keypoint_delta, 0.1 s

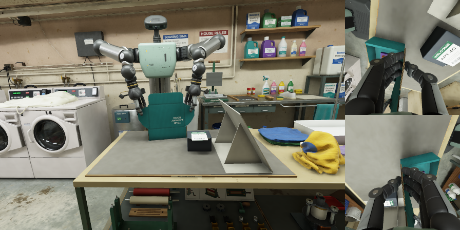R -189 215 965, 21 98 4, 2 -4 100, 0, tips 0 -8 145, 23 7 146, 0 7 147, -23 7 147. L 98 214 998, -22 98 0, 25 5 -97, 0, tips 0 10 144, 23 -5 146, 0 -5 147, -23 -7 146. Base. Camera 1222, -1 24 97, 100 4 0

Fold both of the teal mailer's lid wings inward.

R500500510501501503512498501t500520489i500491496m500489495r500488495 L498500510499500503489497498t500480489i500510495m500511495r500509496 B500500500
